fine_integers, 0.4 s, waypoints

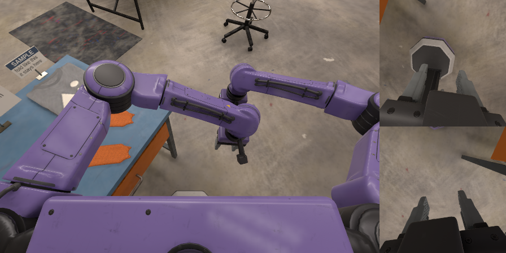R 491 -155 930, 1 7 -100, 8 99 7, 55. L 336 -137 934, 1 5 -100, -8 -100 -5, 55. Base. Head 0 63. Camera 114 -1 1536, 45 0 -89, 0 -100 0
49111,-15515,92986,1306,31313,1096,5530,33552,-13667,93362,-30845,1217,-68,5478,0,0,0,4,10996

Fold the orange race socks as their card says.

49085,-15460,93004,1257,31311,1089,5530,33534,-13617,93375,-30851,1219,-73,5478,2236,286,2582,5,10994
